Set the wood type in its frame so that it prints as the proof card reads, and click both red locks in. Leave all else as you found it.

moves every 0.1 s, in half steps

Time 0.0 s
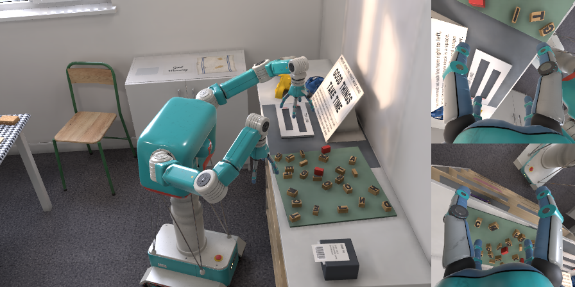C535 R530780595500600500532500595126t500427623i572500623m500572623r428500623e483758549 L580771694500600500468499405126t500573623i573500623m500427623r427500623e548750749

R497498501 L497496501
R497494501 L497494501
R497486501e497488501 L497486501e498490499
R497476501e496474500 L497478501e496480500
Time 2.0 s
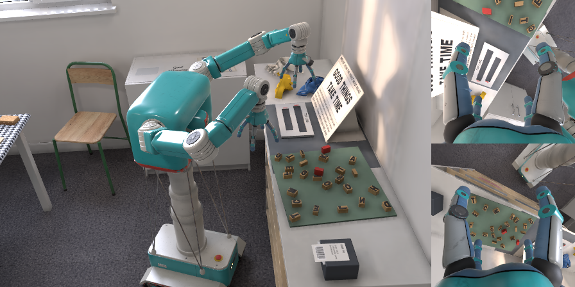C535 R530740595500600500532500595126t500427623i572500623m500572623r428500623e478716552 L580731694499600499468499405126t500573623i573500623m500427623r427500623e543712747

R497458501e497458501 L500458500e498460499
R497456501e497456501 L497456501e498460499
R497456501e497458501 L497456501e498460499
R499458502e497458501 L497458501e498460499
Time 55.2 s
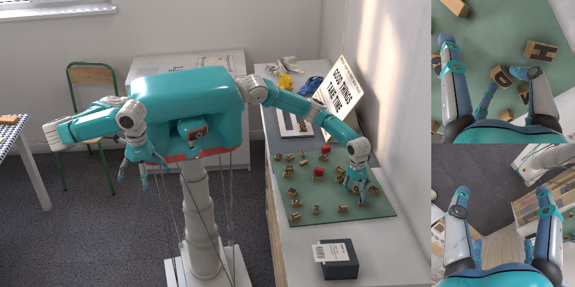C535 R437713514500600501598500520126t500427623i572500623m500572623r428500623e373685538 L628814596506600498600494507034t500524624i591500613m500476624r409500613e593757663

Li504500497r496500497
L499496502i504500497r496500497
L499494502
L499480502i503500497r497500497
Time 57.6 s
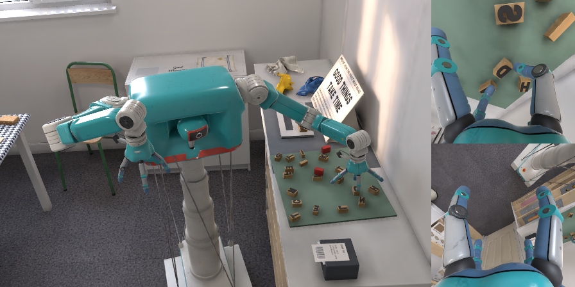C535 R437713514500600501598500520126t500427623i572500623m500572623r428500623e373685538 L628807597507600499510500600049t500531623i596500608m500469623r404500608e588765660

L501528503501490498500
L499528502t500495500m500504500
L499520502500498500500t500494500m500505500
L502510501t500494500
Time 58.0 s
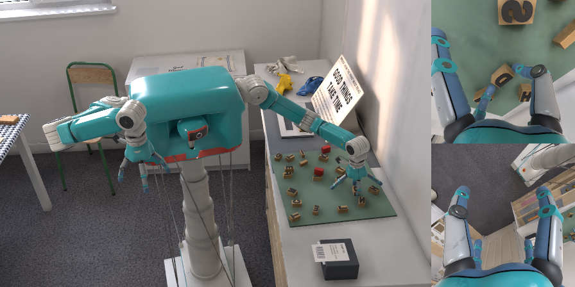C535 R437713514500600501598500520126t500427623i572500623m500572623r428500623e373685538 L628814597508600500505500600043t500528623i596500608m500471623r404500608e586767659

Lt500494500m500505500
Lt500494500m500505500
Lt500494500m500505500
Lt500497499i499500501m500503499
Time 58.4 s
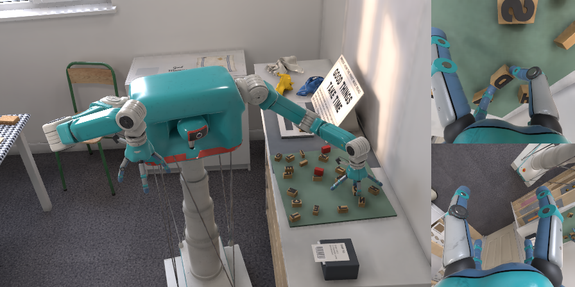C535 R437713514500600501598500520126t500427623i572500623m500572623r428500623e373685538 L628814597508600500505500600035t500523624i596500608m500474624r404500608e586767659

L499486502i497500503m500504498r503500502
L499476502i496500503r504500504
L499466502i495500504r504500504
L499460502i497500502r504500503
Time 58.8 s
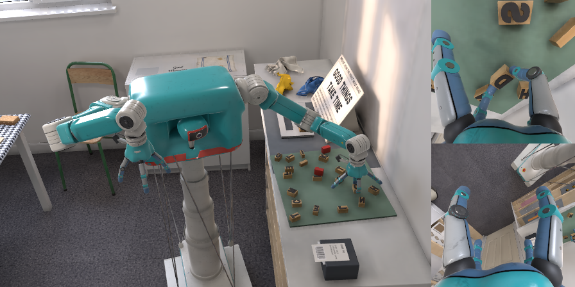C535 R437713514500600501598500520126t500427623i572500623m500572623r428500623e373685538 L628810597508600500505500600035t500523624i592500612m500475623r407500611e587766660

L500466500i498500502r502500501
L500476500
hold
hold
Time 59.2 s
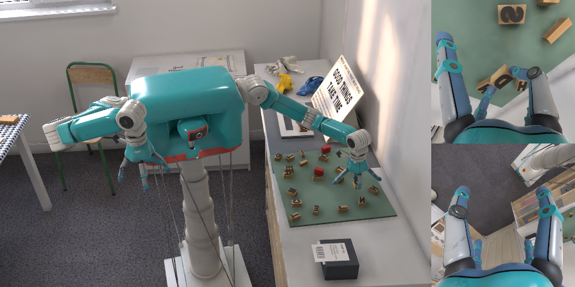C535 R437713514500600501598500520126t500427623i572500623m500572623r428500623e373685538 L628805597508600500505500600035t500523624i591500613m500475623r412500615e588765660

Li501500499m500503499r495500496
hold
L498496504
L496494514500506500500i499500500
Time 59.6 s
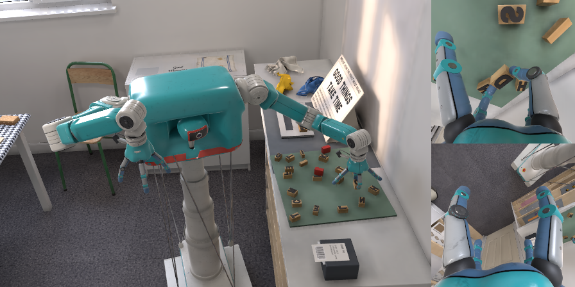C535 R437713514500600501598500520126t500427623i572500623m500572623r428500623e373685538 L628805597508600500505500600035t500523624i592500613m500474623r410500614e588765660

L491490527502516501500
L483486551504532500500
L475482576505546498500
L467478595505556498500e472472599
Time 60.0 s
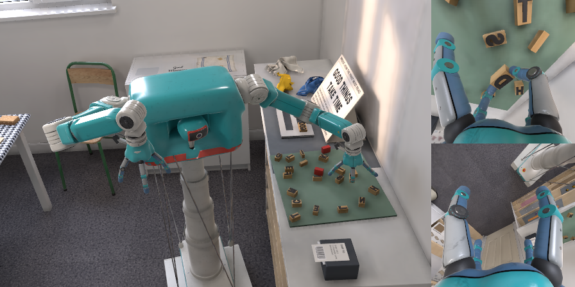C535 R437713514500600501598500520126t500427623i572500623m500572623r428500623e373685538 L625803608509600500527497596035t500523624i590500613m500474623r409500613e587761672

L463476606505564498500
L461478609505566498500
L463480610506566496500
L463482610506568496500
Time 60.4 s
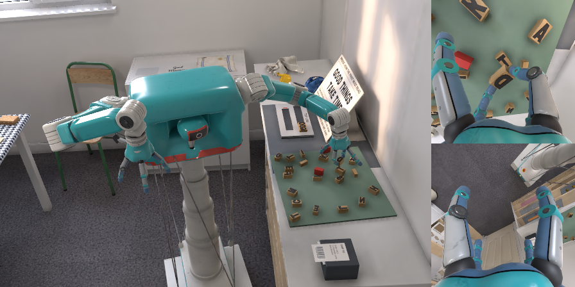C535 R437713514500600501598500520126t500427623i572500623m500572623r428500623e374685538 L617799631511599499570493571035t500523624i590500613m500474623r409500613e576751696

L461484609506568496500e412458591
L461486609505568493500e388494572
L463488610503568493500e369518554
L462490612502568494500e364524536
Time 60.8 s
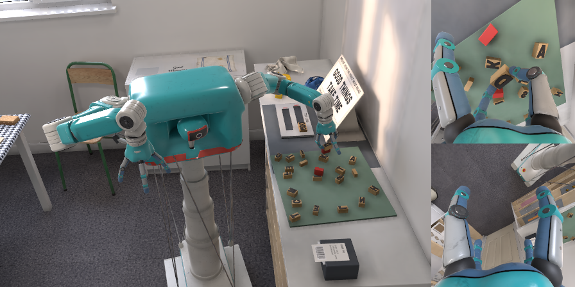C535 R437713514500600501598500520126t500427623i572500623m500572623r428500623e374686538 L608797655515599495595487527035t500523624i590500613m500474623r409500613e552748713

L461492609502566494500e369524519
L464494598502560494500e388524503
L470496583502552494500e412522492
L479498561502538496500e443520487
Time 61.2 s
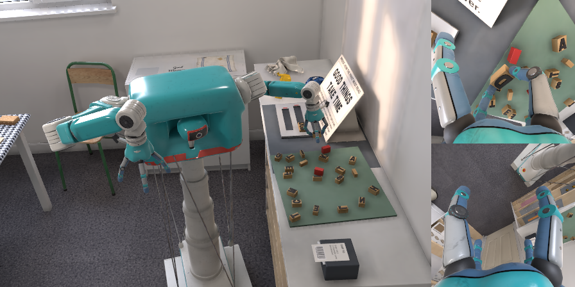C535 R437713514500600501598500520126t500427623i572500623m500572623r428500623e373685538 L601796676516598488597482483035t500523624i590500613m500474623r409500613e527753714

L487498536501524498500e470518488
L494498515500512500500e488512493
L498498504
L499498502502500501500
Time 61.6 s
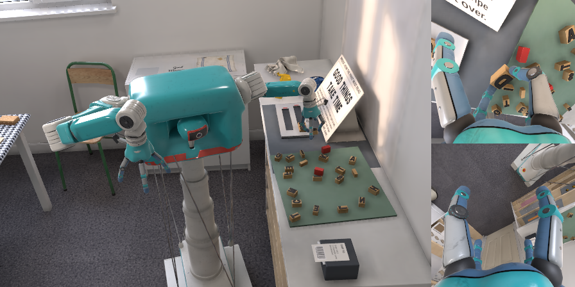C535 R437713514500600501598500520126t500427623i572500623m500572623r428500623e373685538 L599796681515598486594481472035t500523624i590500613m500474623r409500613e523755713

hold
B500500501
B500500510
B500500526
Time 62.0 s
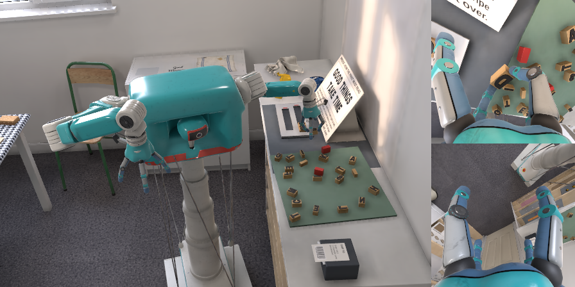C535 R438713514500600501598500521126t500427623i572500623m500572623r428500623e374685537 L599796682515598487595482473035t500523624i590500613m500474623r409500613e523755713

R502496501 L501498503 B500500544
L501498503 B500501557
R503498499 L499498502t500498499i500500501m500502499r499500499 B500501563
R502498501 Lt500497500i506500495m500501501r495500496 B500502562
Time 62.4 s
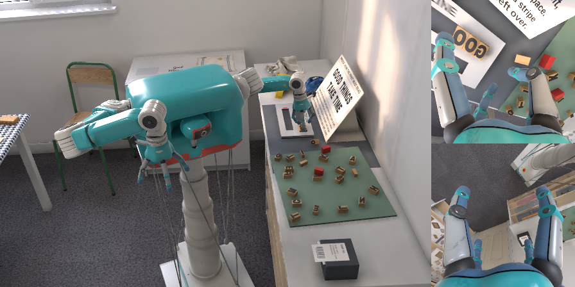C535 R455713512500600501594500535126t500427623i572500623m500572623r428500623e388685526 L590796702517598490597482487030t500520623i590500613m500477622r409500613e510755721

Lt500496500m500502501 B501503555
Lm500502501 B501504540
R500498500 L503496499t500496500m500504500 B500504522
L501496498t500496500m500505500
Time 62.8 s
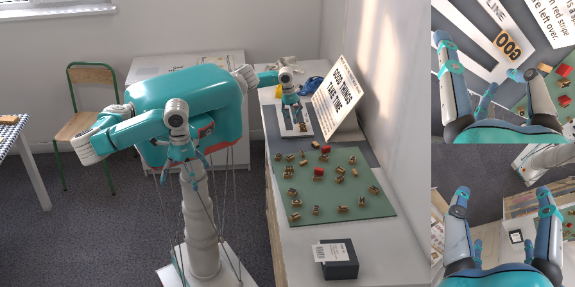C535 R469713512500600501589500546126t500427623i572500623m500572623r428500623e401685518 L580796716518598492598482498023t500516623i593500612m500479623r405500610e499755726

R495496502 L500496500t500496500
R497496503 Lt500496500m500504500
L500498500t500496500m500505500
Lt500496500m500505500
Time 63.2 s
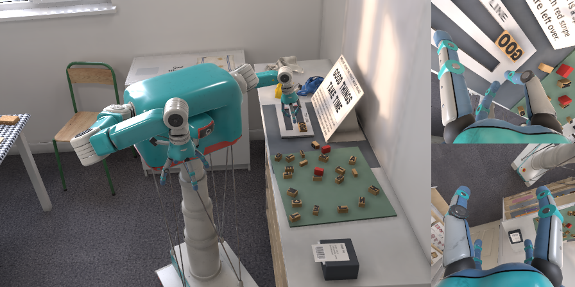C535 R469713512500600501589500546126t500427623i572500623m500572623r428500623e401685518 L580796717518598492598482499014t500511623i593500612m500484623r405500610e499755727

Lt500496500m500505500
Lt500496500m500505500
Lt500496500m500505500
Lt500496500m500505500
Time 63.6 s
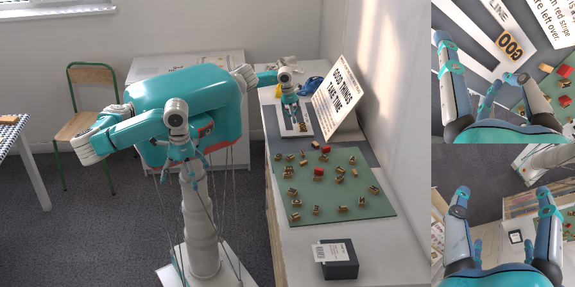C535 R469713512500600501589500546126t500427623i572500623m500572623r428500623e401685518 L580796717518598492598482499003t500506623i593500612m500489623r405500610e498755727

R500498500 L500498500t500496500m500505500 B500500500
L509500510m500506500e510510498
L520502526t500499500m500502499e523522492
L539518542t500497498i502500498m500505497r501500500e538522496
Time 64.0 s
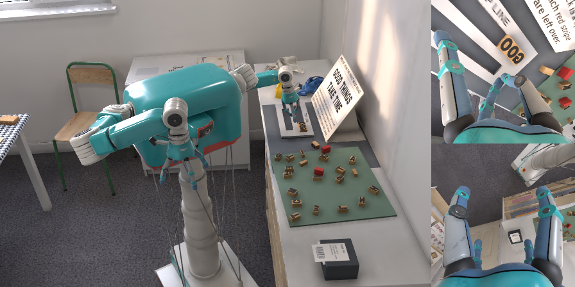C535 R468713513500600501589500546126t500427623i572500623m500572623r428500623e401685518 L582796720518598492598482499000t500504624i593500612m500493624r405500610e501757726

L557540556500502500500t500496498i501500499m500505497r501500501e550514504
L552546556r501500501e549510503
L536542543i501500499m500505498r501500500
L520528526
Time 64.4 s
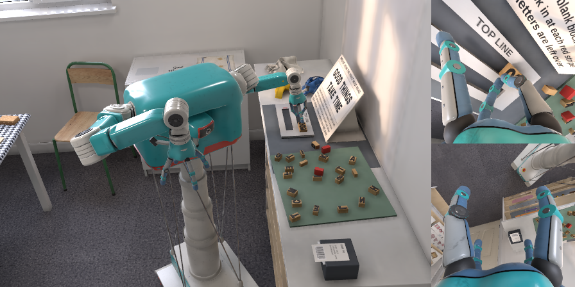C535 R469713512500600501589500546126t500427623i572500623m500572623r428500623e401685518 L592806730518598491598482498000t500503623i591500613m500493624r407500611e511760727

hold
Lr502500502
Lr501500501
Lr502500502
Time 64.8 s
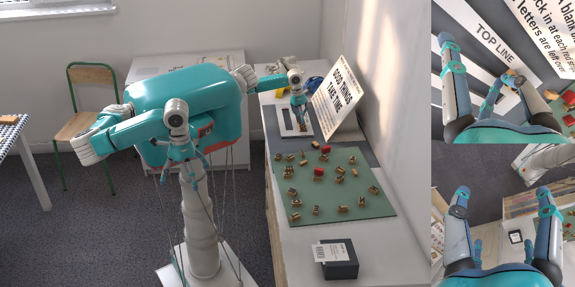C535 R469713512500600501589500546126t500427623i572500623m500572623r428500623e401685518 L593807731518598491598482498000t500503623i590500614m500493624r408500612e512760726

hold
hold
L503482488499498502500t500498499i504500497m500504498
L505468472501494503500t500504500m500498499r498500499
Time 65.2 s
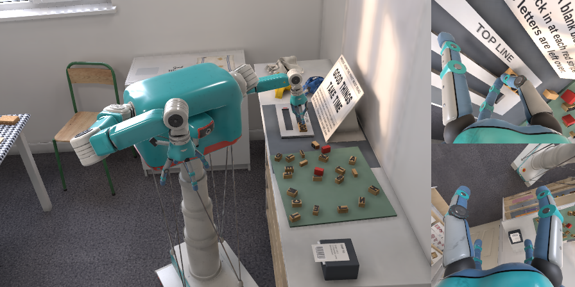C535 R469713512500600501589500546126t500427623i572500623m500572623r428500623e401685518 L594806730518598491598482499000t500503623i590500614m500493624r410500614e512760727

L510468444502488505500t500514500m500489499r495500496
L516478420503482508500t500515500i503500497m500484500r494500495
L521488403504478510500t500515500i503500497e548528483
L522496394504476512500t500509500i503500497e561532478
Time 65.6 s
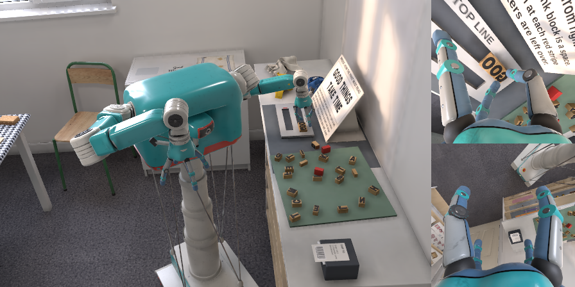C535 R469713512500600501589500546126t500427623i572500623m500572623r428500623e401685518 L596802714513599496599488511023t500518623i593500612m500481623r405500609e519763725

L523496393502476512500i502500498m500496500e569512490
L522498394502476512500e575488503
L520506400502476512500e578476506
L515514411500480511500i502500498e575474503
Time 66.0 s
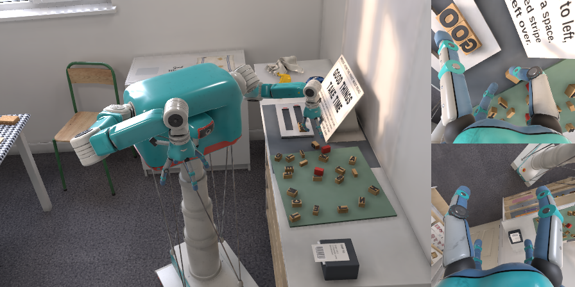C535 R469713512500600501589500546126t500427623i572500623m500572623r428500623e401685518 L601803691504600500596496528032t500523623i592500612m500478623r404500609e535762724

L511518437499486508500i502500498e556478501
L506518464498490504500i502500498e534484501
L502510484e515492500
Le504496500
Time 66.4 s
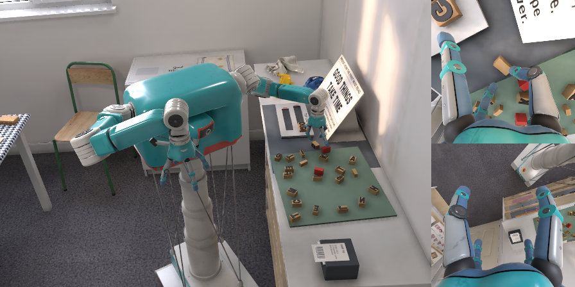C535 R469713512500600501589500546126t500427623i572500623m500572623r428500623e401685518 L602807681500600501593500536032t500523623i590500614m500477623r404500609e543759724

hold
hold
L499512502499500502500
L499530502499498502500
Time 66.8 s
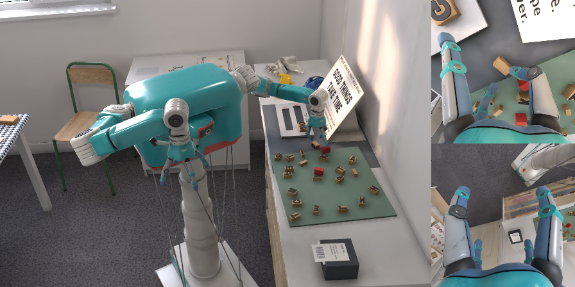C535 R469713512500600501589500546126t500427623i572500623m500572623r428500623e401685518 L602808681500600500593500536032t500523623i590500614m500477623r404500609e543759724

L499538502
L501536503t500495500i506500495m500504500
L499526502m500505500
L500514500t500495500m500505500
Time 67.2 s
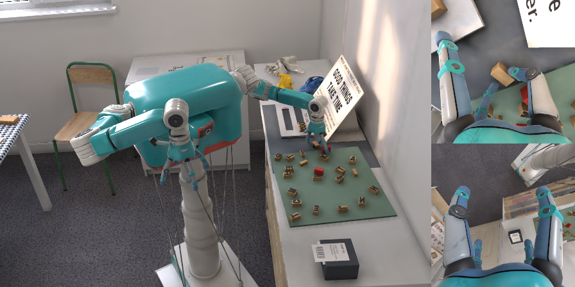C535 R469713512500600501589500546126t500427623i572500623m500572623r428500623e401685518 L602816682499600500593501536026t500519623i593500612m500480623r404500609e542761723

L500506500t500495500m500506500
Lt500495500m500506500
Lt500498500i501500499m500501500
L499494502t500498498i499500500m500504497r501500501
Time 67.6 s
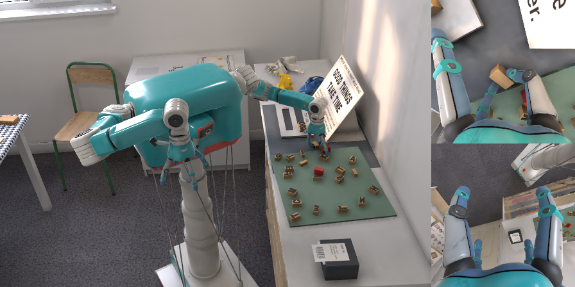C535 R469713512500600501589500546126t500427623i572500623m500572623r428500623e401685518 L603817682500600500593500536020t500516624i596500609m500483624r404500609e542762722

L499484502i499500501r502500502
L500472500t500496498i498500501m500507497r503500502
L500460500t500495499m500506499r503500502
L499454502
